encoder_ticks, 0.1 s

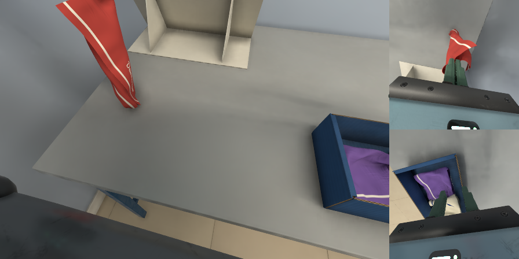R joints 143 52 -87 103 -76 103 -36, 511 -270 147, 1 1 -100, 100 0 1, 35. L joints 159 42 -94 82 113 -110 44, 540 279 262, 0 -1 -100, -1 100 -1, 2. Torso joints 254. Base. Head 14 55. Camera 229 18 362, 56 14 -82, 24 -97 0
3672,2634,1063,3223,1182,3217,1635,35,3858,2530,974,2984,3332,793,2546,2,254,0,0,2048,2208,2675

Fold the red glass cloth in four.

3672,2635,1063,3223,1182,3217,1635,35,3852,2529,957,3011,3336,824,2565,2,254,0,0,2048,2208,2675
